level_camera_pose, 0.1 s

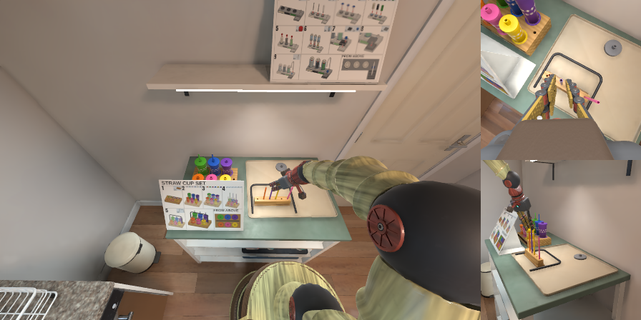R 182 704 458, -24 89 38, 84 0 54, 22. Base. Camera 916, 0 74 67, 100 0 0
R546676364476589538584500554022 B500500500

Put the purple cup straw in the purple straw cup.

R544680366476589538584500554022
